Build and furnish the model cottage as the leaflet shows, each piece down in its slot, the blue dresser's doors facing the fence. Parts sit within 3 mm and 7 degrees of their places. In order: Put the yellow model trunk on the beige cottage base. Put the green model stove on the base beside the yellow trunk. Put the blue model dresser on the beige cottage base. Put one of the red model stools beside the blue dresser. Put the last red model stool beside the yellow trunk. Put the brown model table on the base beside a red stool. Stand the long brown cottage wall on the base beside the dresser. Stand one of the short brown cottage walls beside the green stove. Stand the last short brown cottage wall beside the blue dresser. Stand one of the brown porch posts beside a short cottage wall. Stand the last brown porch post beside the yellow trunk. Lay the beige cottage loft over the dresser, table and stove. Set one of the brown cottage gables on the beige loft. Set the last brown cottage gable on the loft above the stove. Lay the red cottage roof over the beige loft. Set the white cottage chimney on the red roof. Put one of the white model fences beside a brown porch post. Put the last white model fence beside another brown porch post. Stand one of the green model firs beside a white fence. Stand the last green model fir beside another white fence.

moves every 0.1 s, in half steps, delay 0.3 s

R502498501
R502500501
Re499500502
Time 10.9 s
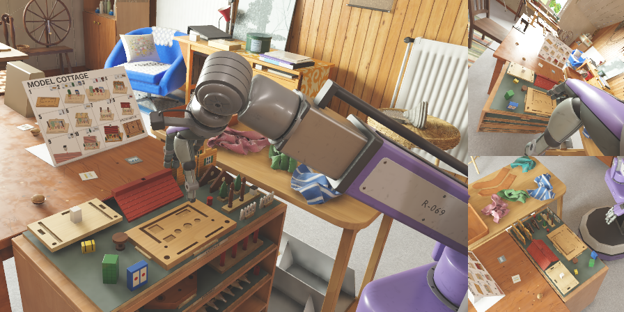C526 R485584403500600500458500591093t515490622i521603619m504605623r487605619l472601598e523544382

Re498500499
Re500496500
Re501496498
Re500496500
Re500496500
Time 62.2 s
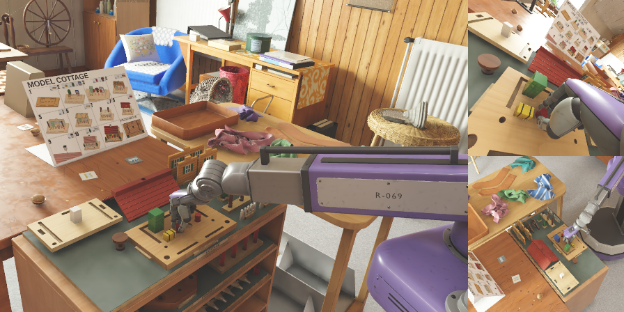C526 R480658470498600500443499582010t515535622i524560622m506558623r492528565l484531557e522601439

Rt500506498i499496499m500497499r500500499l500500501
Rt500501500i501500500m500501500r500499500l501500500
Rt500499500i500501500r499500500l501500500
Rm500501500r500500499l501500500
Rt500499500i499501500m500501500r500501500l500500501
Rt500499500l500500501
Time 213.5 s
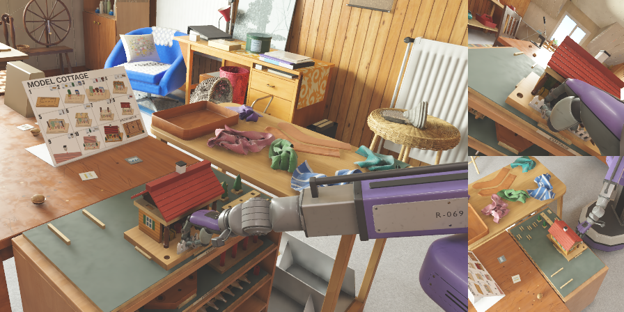C526 R490659451475596513429473566001t518555615i524570623m507570624r492531579l482532570e548610424

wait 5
Rt499499501i500498500m500499500
Rt500501500i500501500m500501500
Rt500499500
Ri500501500m500501500
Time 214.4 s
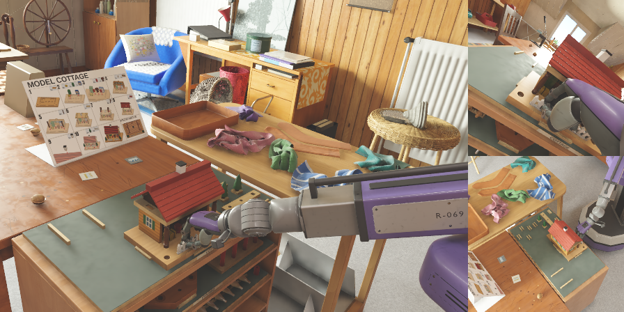C526 R490660451475596513429473565001t518555615i524570623m507570624r492531579l482532570e548610424

Rt500499500i500501500m500501500
Rt500499500i500501500m500502500
Rt500493501i500505500m500505500
Rt499480504i500507499m500506499
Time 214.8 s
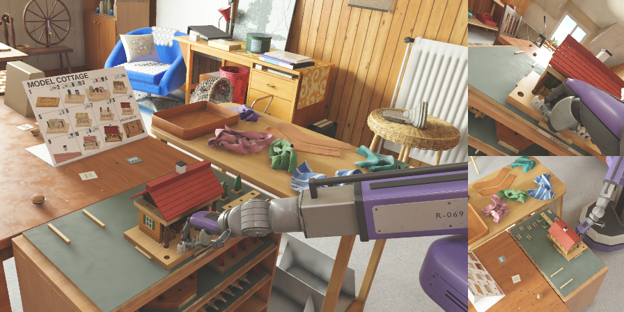C526 R490660451475596513429473566004t518553615i524572623m507572624r492531579l482532570e548610424

Rt498475506i500506500
Rt498478505i500502500m499501499
Rt498486503i500499500m499498500
Rt499492501i500497500m500497500
R499498502i500497500m500497500
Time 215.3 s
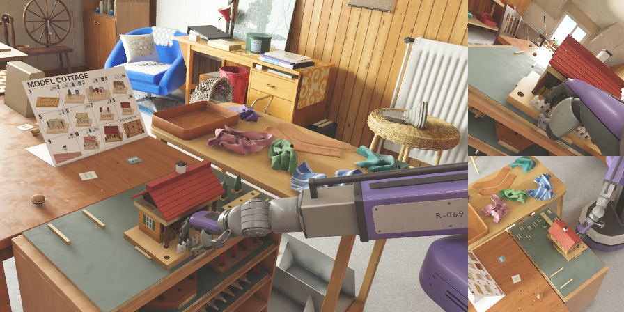C526 R490660451475596513429473565030t516533620i524579623m507577623r492531579l482532570e548610424

R498496503i500497500m500498500
R502484501i500497500
R508464496
R525448488
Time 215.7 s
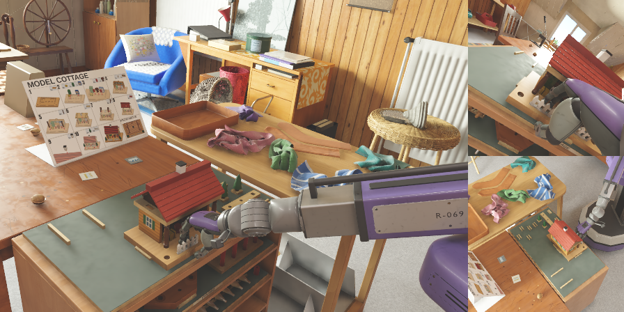C526 R490660451475596513429473565037t515523622i524576623m506574623r492531579l482532570e548610424

R549442482
R572452501499502502500
R589470537496508499500
R594484575492512497500
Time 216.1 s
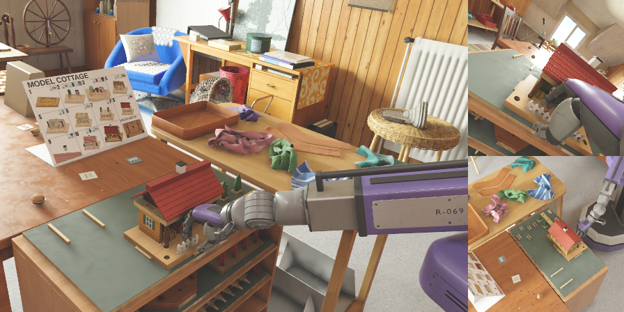C526 R493653450475596513429473565036t515522622i524573623m506574623r492531579l482532570e550606423

R590488591489518495500
R578488602489522495500
R565488610487526494500
R546488619485528494500
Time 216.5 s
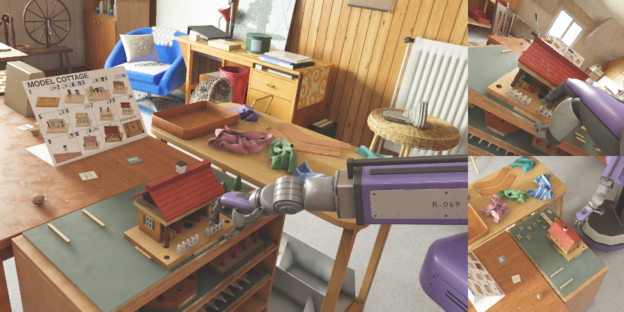C526 R510647459477597511433476570036t515522622i524573623m506574623r492531579l482532570e564599427

R527488626482530495500
R507488631482530495500
R488488630485528497500
R472490622488524496500
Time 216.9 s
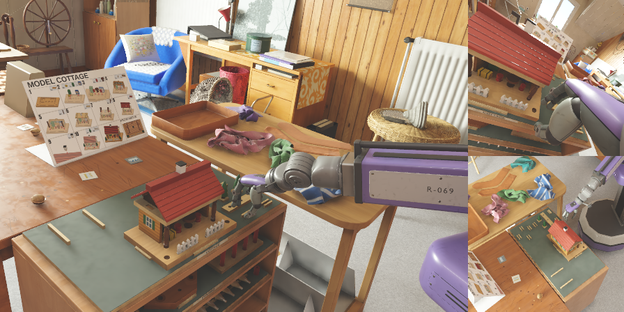C526 R521645480481598504446486583036t515522622i524573623m506574623r492531579l482532570e571594442

R460490614491520499500
R457492597494516498500
R459492581496510499500
R464500560497506501500
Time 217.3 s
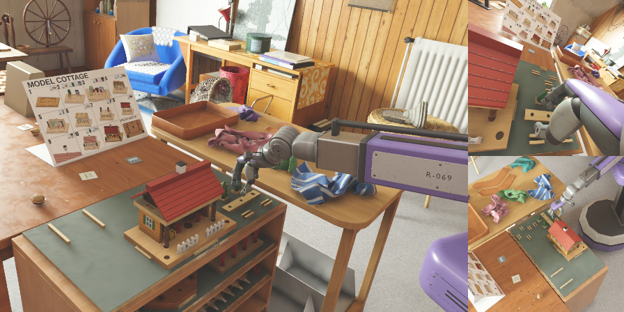C526 R519643505484599496461497592036t515522622i524573623m506574623r492531579l482532570e563591465

R473512542
R486516524
hold
hold
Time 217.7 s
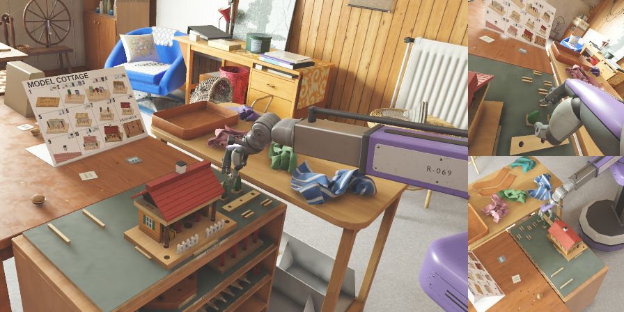C526 R511643520484598494467501594036t515522622i524573623m506574623r492531579l482532570e552590481

hold
hold
hold
hold
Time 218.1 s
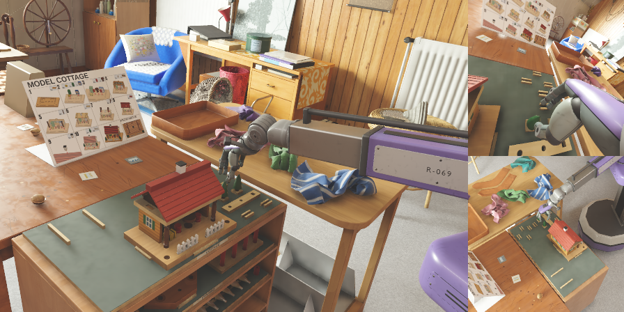C526 R509645522484598494467500594036t515522622i524573623m506574623r492531579l482532570e550592484

hold
R501502498t500502501i500496500m500496500
R501508498t500504501i500494500m500494500
R503518499t500504500
R503526499i500498499m500498499r500500499
R503532499t501508498i500496499m500496499r500500498l500500499
R503534499t500501500i500499500m500499500r500500499l500500501
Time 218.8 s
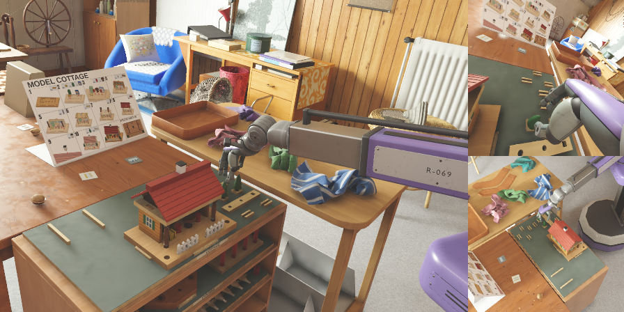C526 R509646522483598494467500594031t515524622i524570623m506571623r492531579l482532570e550593483

R503528499t500505499i500497500m500497499r500500498l500500499
R503520499t501508497i499495499m500495498r500499496l501499497
R501510498t500499500i500501500m500501500r500500501l500501501
R501504498r500500501
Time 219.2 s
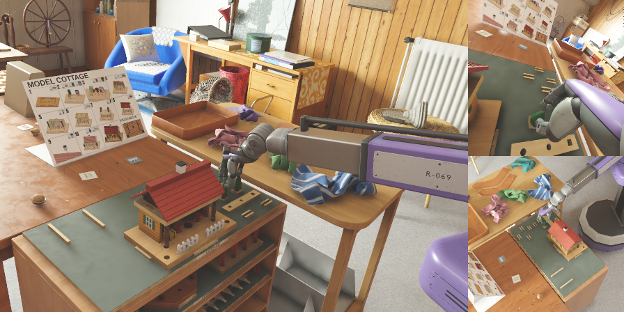C526 R509652522483598494467500594021t515530621i524566622m506566622r492531578l482532570e550598484

Rt499495502i500504501m500504502
Ri500502500m500502501
hold
Ri500499500m500499500l501500500
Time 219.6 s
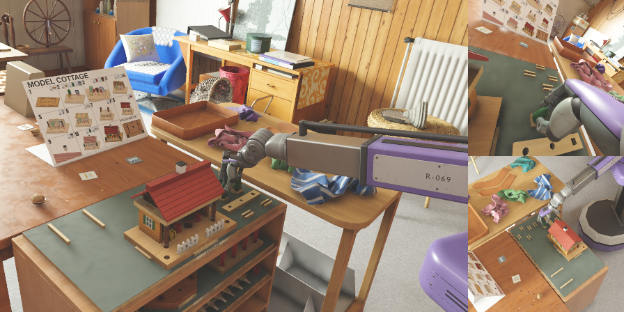C526 R509655521483598494467500594020t515530621i524566623m506566622r492531578l482532570e549601484

Rt500505500i500497501m500496500
Rt500506500m500494500
Rt500506500i500495500m500494500
Rt500501500i500493499m500499500
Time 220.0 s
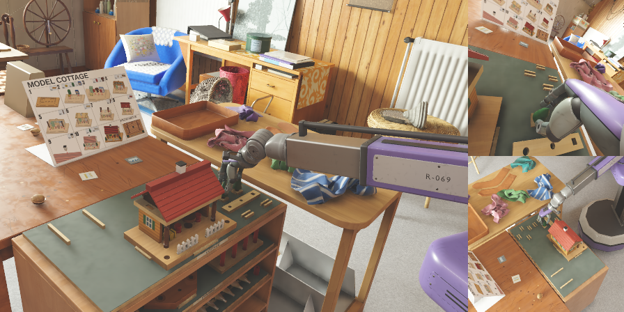C526 R509655521483598494467500594025t515527622i524567623m506567623r492531578l482533570e549601484

hold
Rt500504499i500498500m500496499
Rt501511497i499498500m500494498r500499498l501500499
Rt502515495i499497499m500492497r500499496l501499496
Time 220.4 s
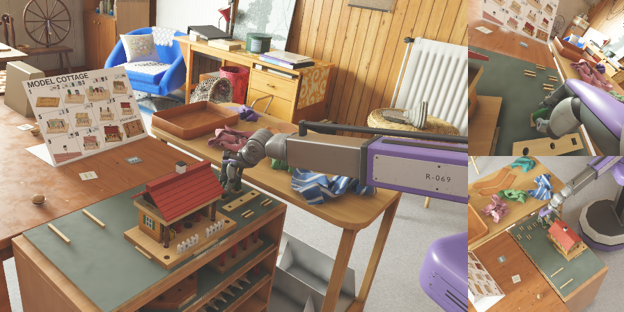C526 R509655521483598494467500594018t515530623i524562623m506564624r492531578l482532570e549601484

R503488499l502499496
R506468499i499495499r500499496l502499496
R524456487t500512496i499494499m500492497r500499496l502500496
R554458467500504500500r500499496l501499496
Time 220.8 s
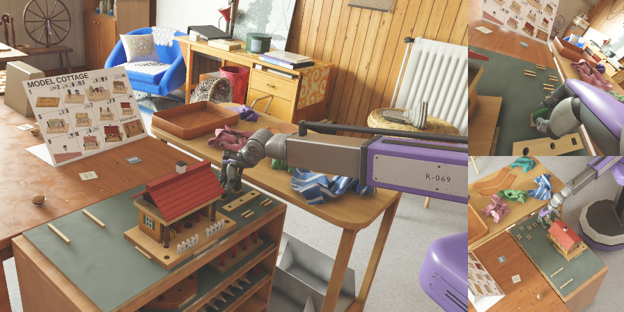C526 R509655521483598494467500594016t516532622i524562623m506563623r492531576l482532568e549601484

R575466440500510500500t500512496m499491497r500499496l501499496
R577474420500518500500t500514496r500499496l500499496
R557478400500526500500t500516494i499494498m499490496r500499496
R527478390500530500500t500517494i499493498r500499496l500500497
